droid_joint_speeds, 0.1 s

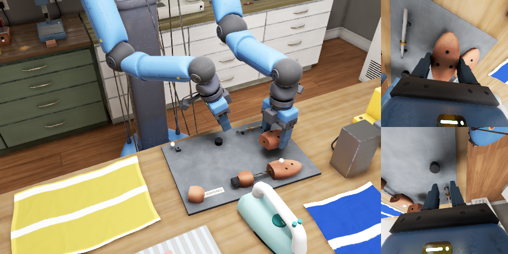R joints -26 10 95 16 -94 -51, 467 42 76, 5 33 -94, -99 17 0, 29. L joints -9 29 70 0 -99 -77, 599 137 75, 0 0 -100, 100 7 0, 63. Torso joints 681. Base. Camera 1121 -422 733, -68 36 -64, 49 87 -3

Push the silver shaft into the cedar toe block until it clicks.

[-0.45, 0.46, -0.67, -0.10, 0.31, 0.37, 0.69, 0.31, 0.16, -0.30, -0.03, 0.15, -1.38, 0.43, 0.000, 0.000, 0.000, 0.00]
